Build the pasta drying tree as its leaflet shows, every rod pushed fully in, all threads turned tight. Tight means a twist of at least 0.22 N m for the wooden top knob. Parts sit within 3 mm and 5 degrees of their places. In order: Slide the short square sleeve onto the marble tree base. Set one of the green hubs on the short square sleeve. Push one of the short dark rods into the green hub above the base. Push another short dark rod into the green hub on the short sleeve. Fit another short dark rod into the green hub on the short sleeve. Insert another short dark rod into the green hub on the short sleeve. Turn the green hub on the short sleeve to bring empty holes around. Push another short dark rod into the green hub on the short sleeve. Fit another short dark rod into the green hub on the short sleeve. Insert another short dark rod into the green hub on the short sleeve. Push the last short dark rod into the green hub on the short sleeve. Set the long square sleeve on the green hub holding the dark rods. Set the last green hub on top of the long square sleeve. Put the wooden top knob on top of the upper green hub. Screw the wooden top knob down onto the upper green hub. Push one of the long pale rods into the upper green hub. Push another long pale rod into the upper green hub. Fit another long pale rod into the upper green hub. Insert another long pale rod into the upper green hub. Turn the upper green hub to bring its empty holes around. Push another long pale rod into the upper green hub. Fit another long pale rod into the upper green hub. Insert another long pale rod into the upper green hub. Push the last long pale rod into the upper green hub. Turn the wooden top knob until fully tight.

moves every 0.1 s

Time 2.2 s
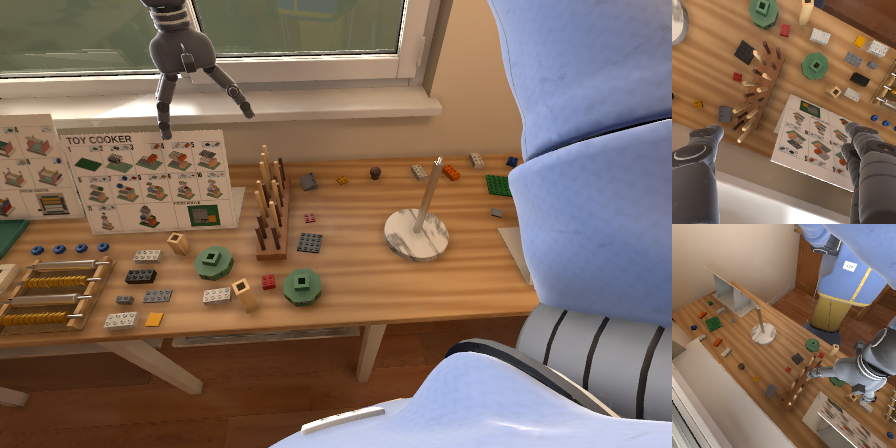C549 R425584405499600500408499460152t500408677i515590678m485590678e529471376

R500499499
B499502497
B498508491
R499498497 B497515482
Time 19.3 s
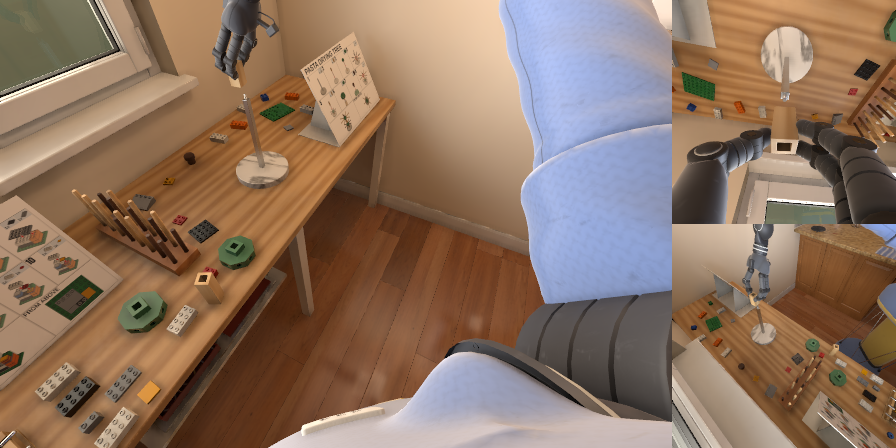C549 R431578461458589516464500407026t500475676i515524678m485524678e561504392

R501504498
R502504499500500501500
R502503499
R502503498500499501500
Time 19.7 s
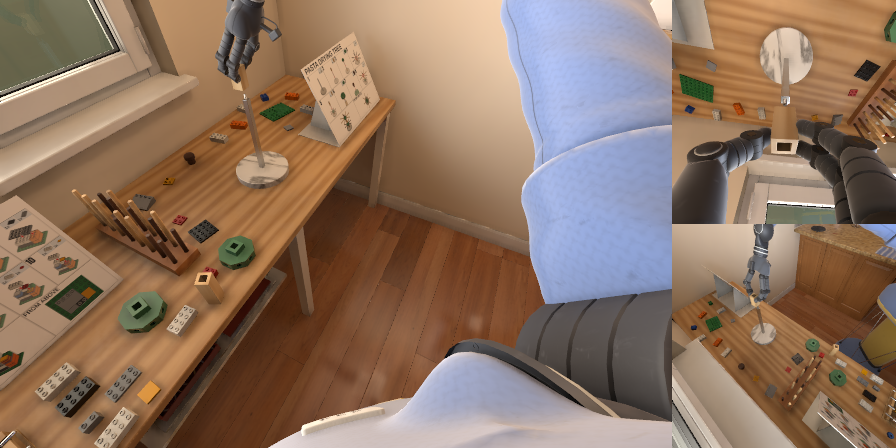C549 R432580461457589516464499407026t500475676i515524678m485524678e563506393

R501503497
R501503498
R501503499
R501504499499500501500
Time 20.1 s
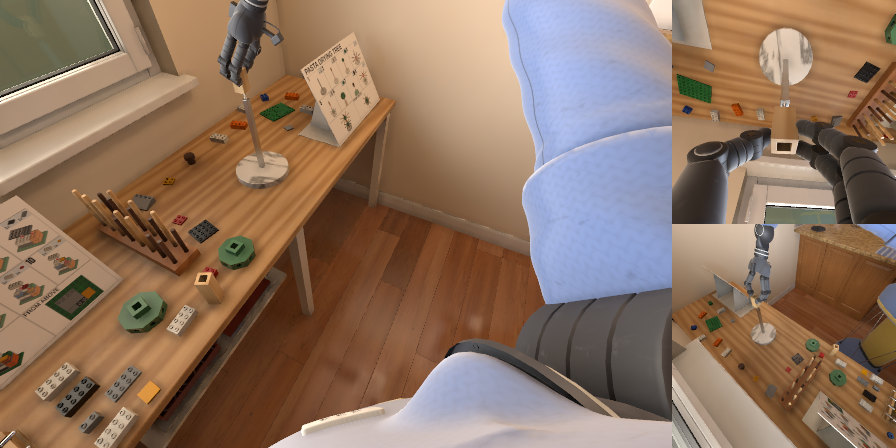C549 R432583461457589515464499407026t500475676i515524678m485524678e564507393

R501504498
R501504498
R500504499
R500504499
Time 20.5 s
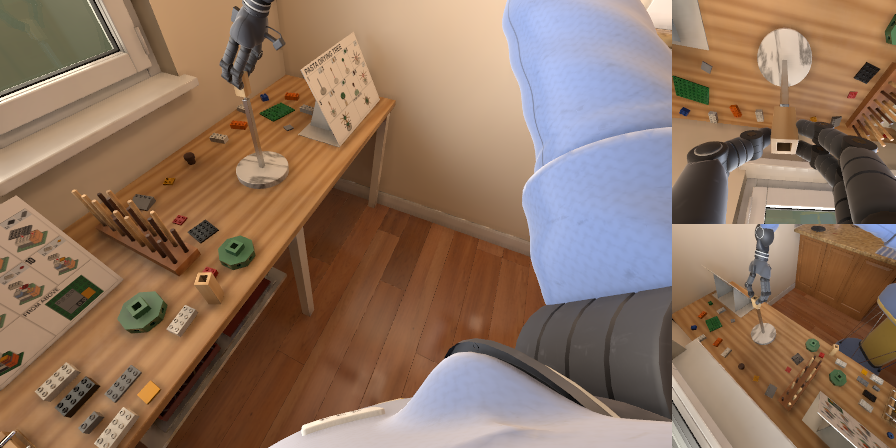C549 R433585461456589514464497407026t500475676i515524678m485524678e565509394

R500503498
R500503498
R499503499
R499504499
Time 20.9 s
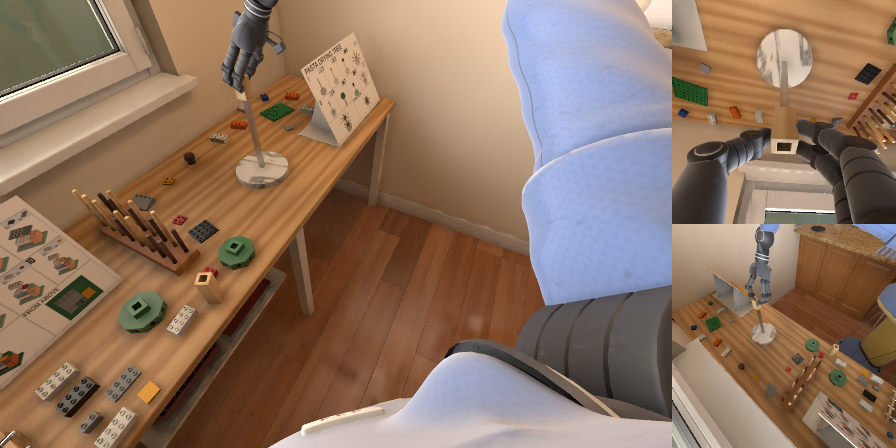C549 R433588461456589514464497407026t500475676i515524678m485524678e565510394

R499504499
R500503499
R500503498
R499504498
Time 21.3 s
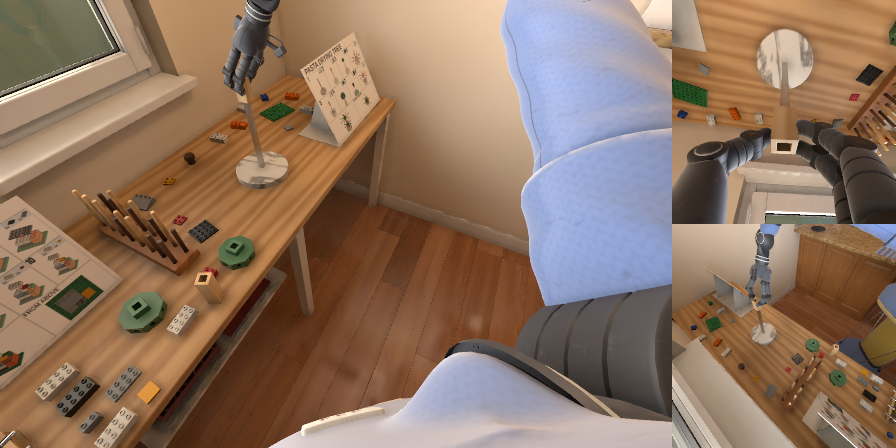C549 R433589461456589514464497407026t500475676i515524678m485524678e565512394

R498504499
hold
hold
hold
R499502498
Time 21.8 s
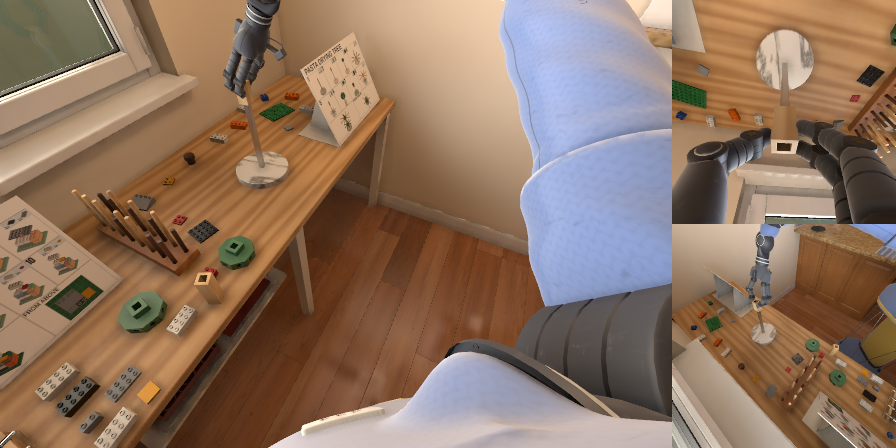C549 R433591461456589514464497407026t500475676i515524677m485524678e565512394

R499509498
R499519499
R498529499
R498538499
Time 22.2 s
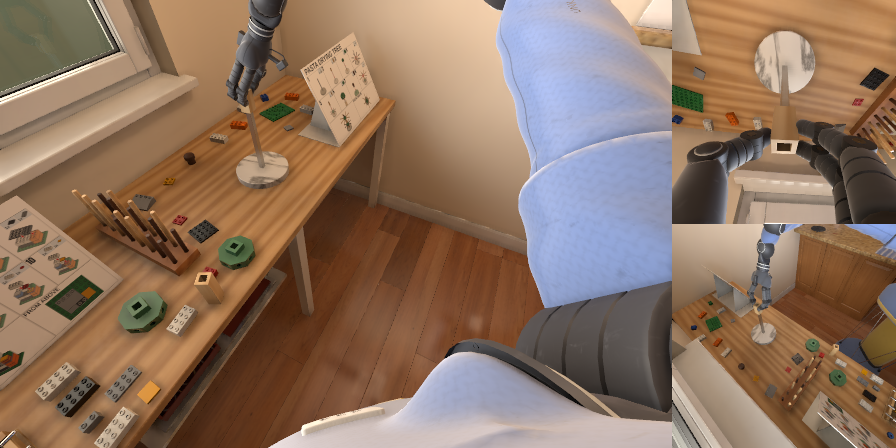C549 R433599461456589514464497407026t500475676i515524677m485524678e565517396

R498545499
R498548499
R498548499
R499548498
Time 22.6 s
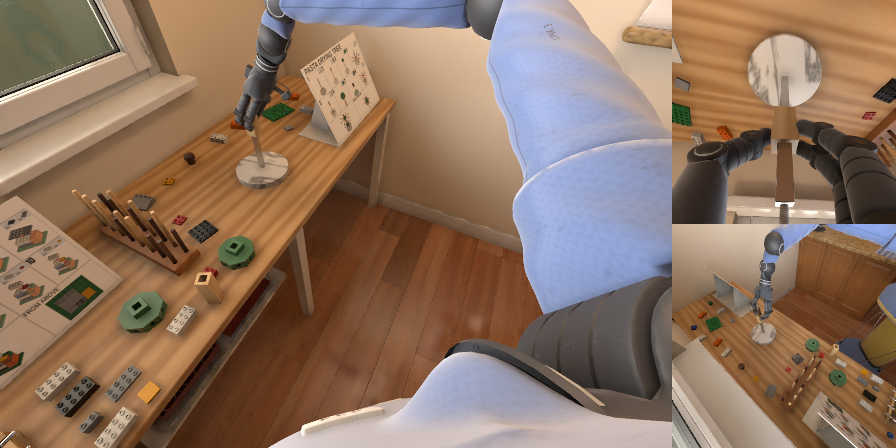C549 R433619461456589514464497407026t500475676i515524678m485524678e565528398

R499548498
R499546498
R499541498
R499535498
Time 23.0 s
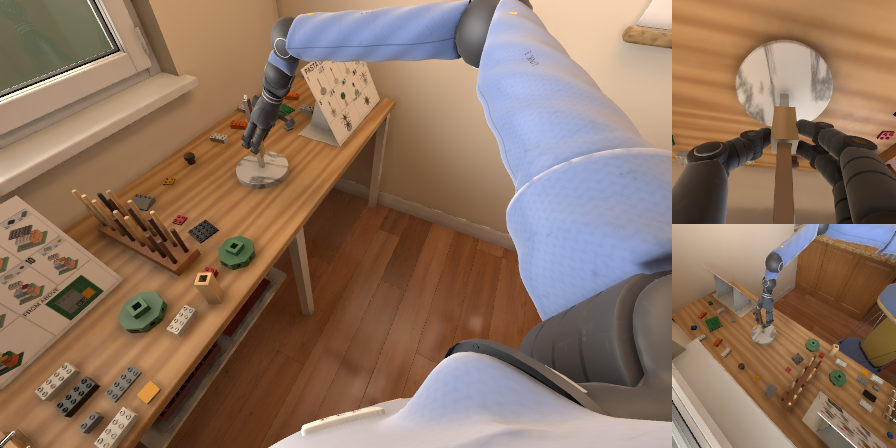C549 R433640461456589514464497407026t500475676i515524678m485524678e565540399

R500528498
R500520498
R500512498
R499505499
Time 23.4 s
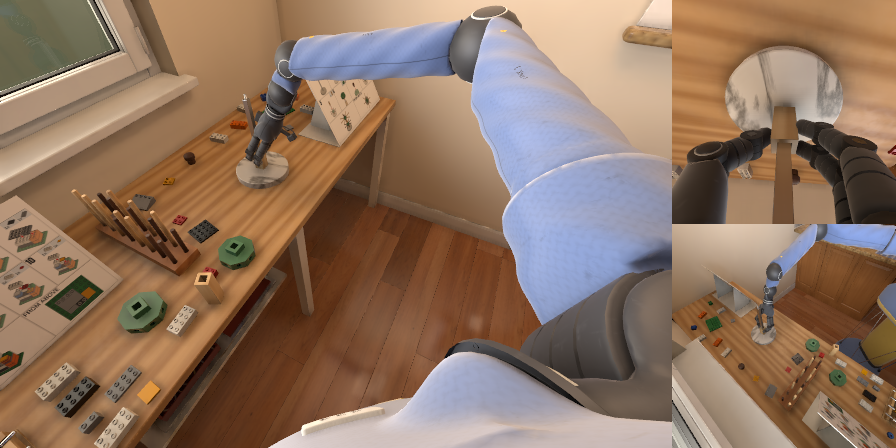C549 R433650460456589515464498407026t500475676i515524678m485524678e565546399

hold
R500501498
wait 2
Rt500513496i500490497m500490497
R501500499t500502500i500498500m500498500
Rt500499500i500501500m500501500
R501499498t500498500i500502500m500502500
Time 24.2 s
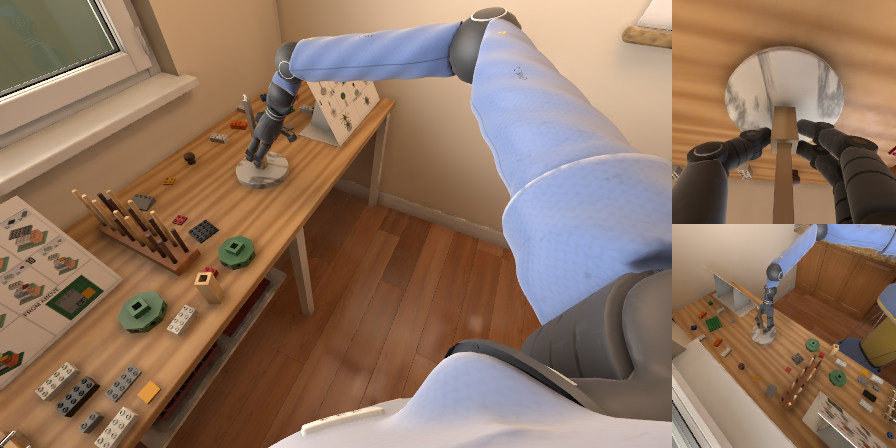C549 R433650461456589515464498407029t500474676i515525678m485525678e565547399

R503495498t500497500i500503500m500503500
R506490497t500494500i500506500m500506500
R509483496500499500500t500493500i500507500m500507500
R512478495
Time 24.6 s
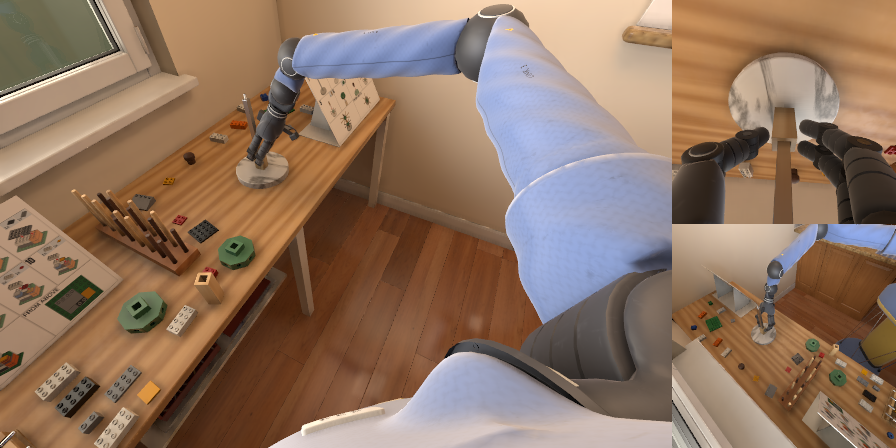C549 R436647459456589514465498406040t500468676i515530678m485531678e568545399

R514476495
R512478494
R508486496
hold
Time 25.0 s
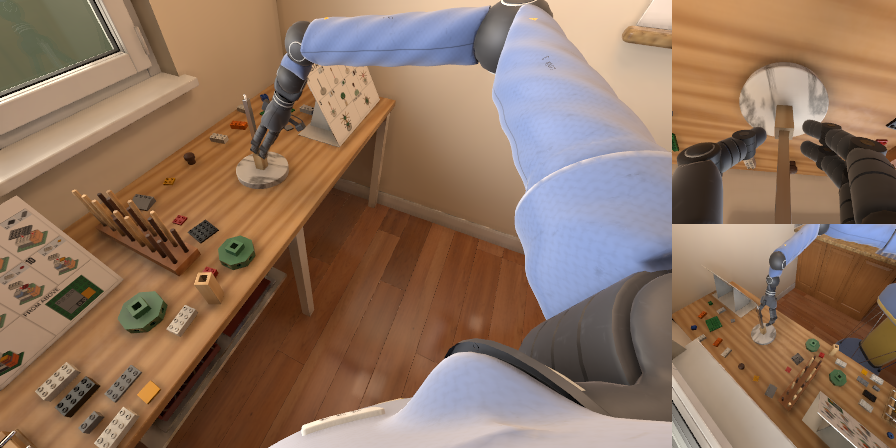C549 R441639458456588514465498406045t500465676i515533678m485534678e574541398

hold
hold
R504492498t500496500i500504500m500504500e503494499
R508486494t500487500i500513500m500512500e508492498
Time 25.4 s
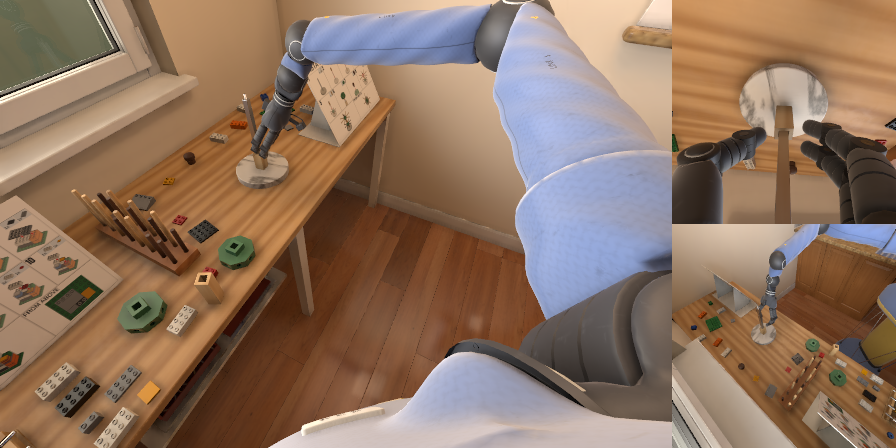C549 R442638457456589514465498406047t500465676i515534678m485534678e575539397

R507485484500497499500t500479500i500520500m500520500
R503489471500494499500t500475500i500525500m500525500
R499494458500490498500t500478500i500523500m500523500
R496498449500487498500t500486500
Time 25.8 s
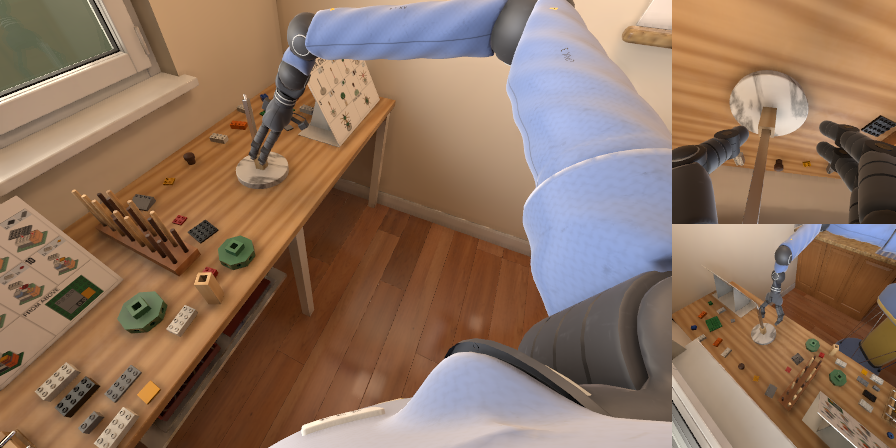C549 R444633446456589511473499404098t500439677i515559679m485559679e579537396

R495499445500486498500e504497499
R496500443500486498500e503497499
R496499442500486499500e502499499
R496500442499485499500e503498499
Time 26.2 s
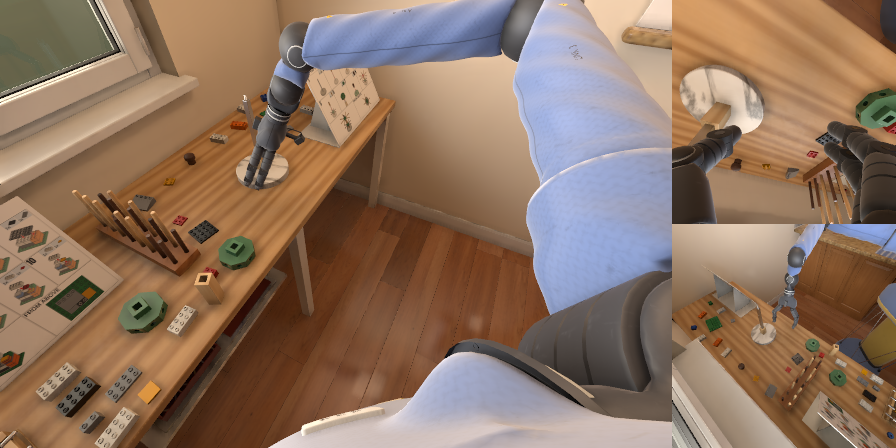C549 R442634422457590503494500400112t500432677i515567678m485566678e582535396

R495499442499485499500
R495500442499485500500
R495499442499485500500
R495500443499485500500e493500501
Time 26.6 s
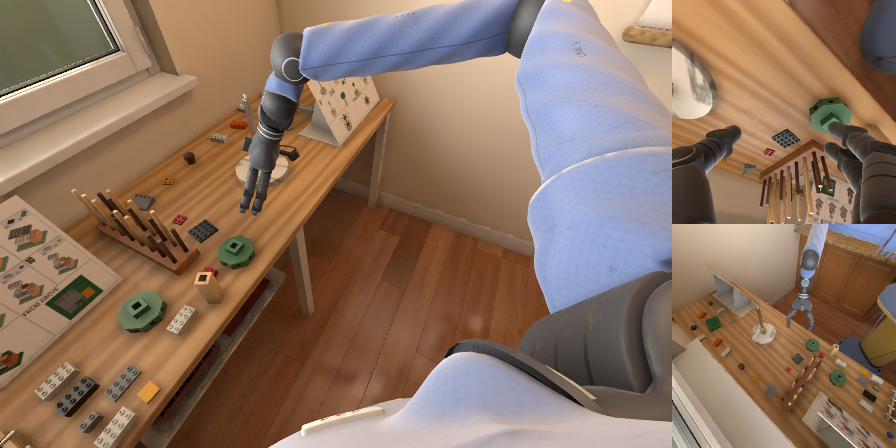C549 R440633397457590493516500401112t500432677i515567678m485566678e582534396

R494501447499486500500e491500502
R494504453499488501500e492503502
R493512465499492501500e492510503
R491519477499495500500
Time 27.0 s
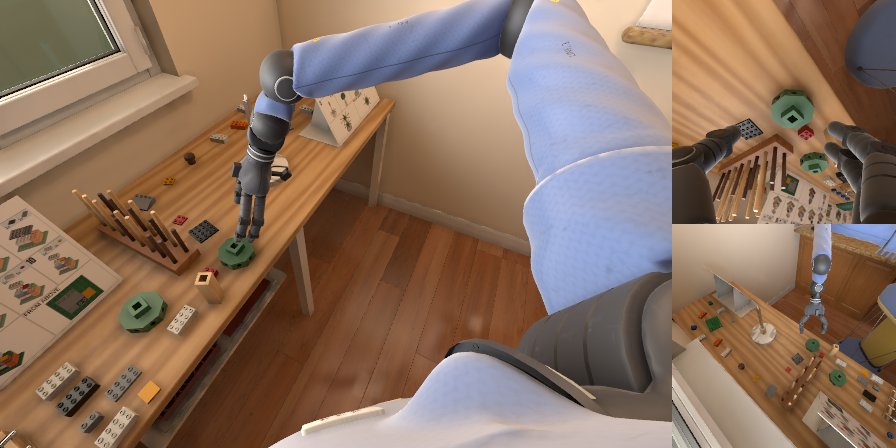C549 R438637377459590486532500405112t500432677i515567678m485566678e577535397

R491519488
R494516494500499500500
R497509497
R498504498
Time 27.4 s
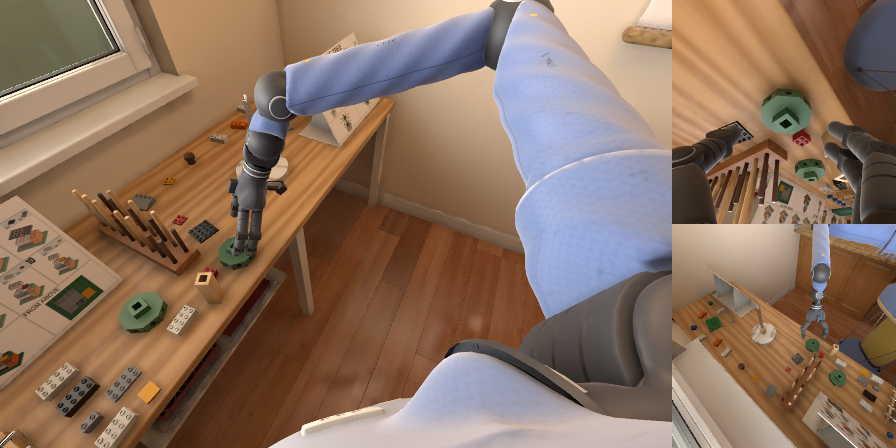C549 R435644374459590485535500406112t500432677i515567678m485566678e574540398

hold
R499500499
hold
hold
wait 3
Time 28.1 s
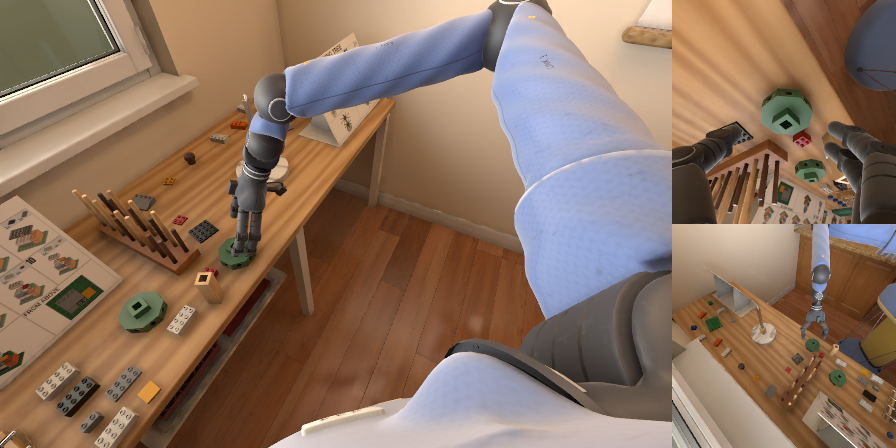C549 R435645374459590485535500406112t500432677i515567678m485566678e573540398

R499505497500501500500
R497512495500502500500
R495518494
R493522495500501500500e492513502
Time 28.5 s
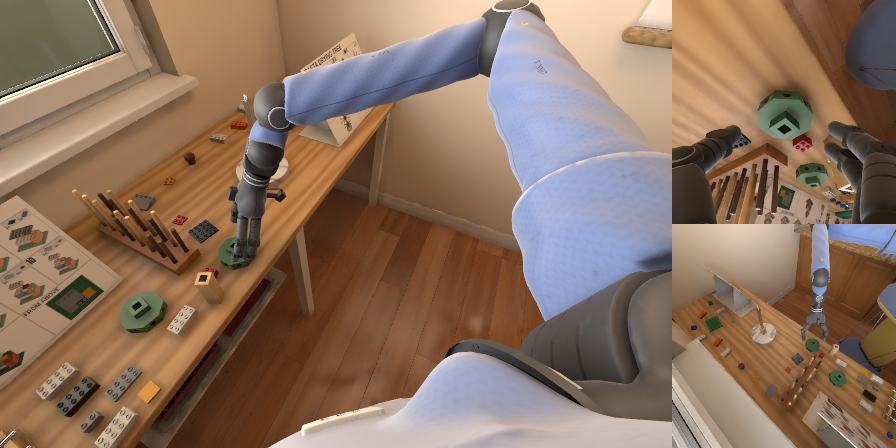C549 R434648373459590485533500406112t500432677i515567678m485566678e571544398

R493523495
R493519496
R494515496
R496511497
